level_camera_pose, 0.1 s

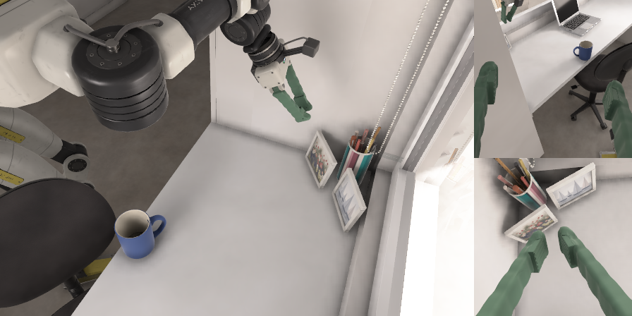R 163 521 638, 55 83 -2, -23 12 -97, 14. L -280 317 1117, 36 37 -86, -93 21 -30, 124. Camera 811, 2 73 69, 100 -3 0
R541630410555583498477512403014 L430579529536537414407521470124

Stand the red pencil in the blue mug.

R549633413553584488461512408014 L430579529535537414407521471124
